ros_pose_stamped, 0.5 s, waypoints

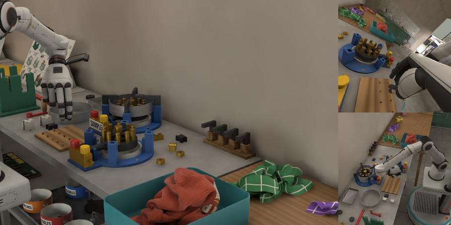R 483 164 915, -10 -16 -98, -53 -82 19, 20, tips 21 46 177, 34 87 178, 9 87 178, -15 57 94, -30 55 84. Base. Camera -455 -1437 1513, 64 70 -31, 74 -68 -1
pose: {position: {x: 0.4827, y: 0.1636, z: 0.9151}, orientation: {x: 0.955, y: -0.281, z: -0.026, w: 0.092}}
gripper: {position: 0.0198}
thumb: {thumb_x: 0.0214, thumb_y: 0.0458, thumb_z: 0.1768}
index: {index_x: 0.0338, index_y: 0.0868, index_z: 0.1784}
middle: {middle_x: 0.0090, middle_y: 0.0870, middle_z: 0.1780}
ring: {ring_x: -0.0146, ring_y: 0.0569, ring_z: 0.0938}
little: {little_x: -0.0305, little_y: 0.0552, little_z: 0.0842}
base: {forward: 0.0000, left: 0.0000, turn_left: 0.000}

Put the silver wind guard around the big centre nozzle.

pose: {position: {x: 0.5289, y: 0.3102, z: 0.9027}, orientation: {x: 0.990, y: 0.017, z: 0.006, w: 0.138}}
thumb: {thumb_x: 0.0212, thumb_y: 0.0457, thumb_z: 0.1766}
index: {index_x: 0.0338, index_y: 0.0869, index_z: 0.1778}
middle: {middle_x: 0.0090, middle_y: 0.0869, middle_z: 0.1780}
ring: {ring_x: -0.0147, ring_y: 0.0570, ring_z: 0.0940}
little: {little_x: -0.0301, little_y: 0.0552, little_z: 0.0843}
